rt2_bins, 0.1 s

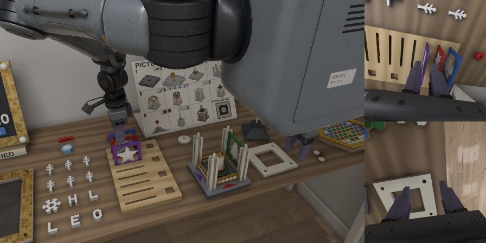R 240 -289 66, 0 0 -100, -100 1 0, 56. L 461 273 136, 0 0 -100, 100 -5 0, 20. Base. Camera -377 420 749, 76 -34 -55, -40 -92 2

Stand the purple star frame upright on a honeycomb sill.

0 128 128 128 128 128 128 103 128 128 125 128 127 129 201 128 128 128
